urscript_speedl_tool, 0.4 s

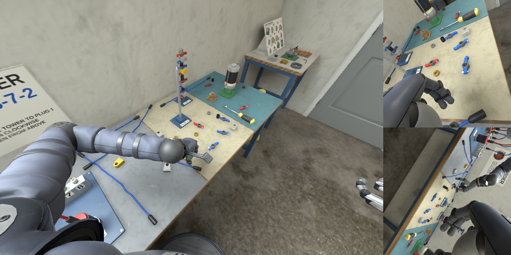R 457 366 141, 8 43 90, -96 28 -5, 29, tips 15 25 124, 24 69 125, 6 69 125, -10 40 66, -21 40 59. L 1 549 326, 7 100 -1, -29 1 -96, 29, tips 15 -24 124, 24 -68 125, 6 -69 125, -10 -40 66, -21 -39 60. Base. Camera 638, 0 74 67, 100 0 0

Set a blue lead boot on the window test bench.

speedl(in_tool([0.000, 0.000, 0.000, 0.00, 0.00, 0.00]), a=5) # right
rq_move(178) # right
set_thumb([0.000, 0.000, 0.000]) # right
set_index([0.000, 0.000, 0.000]) # right
set_middle([0.000, 0.000, 0.000]) # right
set_ring([0.000, 0.000, 0.000]) # right
set_little([0.000, 0.000, 0.000]) # right
speedl(in_tool([0.012, 0.002, 0.029, -0.02, 0.01, 0.01]), a=5) # left
rq_move(192) # left
set_thumb([0.002, -0.018, -0.004]) # left
set_index([-0.001, 0.006, -0.001]) # left
set_middle([-0.002, 0.007, -0.003]) # left
set_ring([0.000, 0.000, -0.003]) # left
set_little([0.000, 0.000, -0.003]) # left
set_base([0.000, 0.000, 0.000])
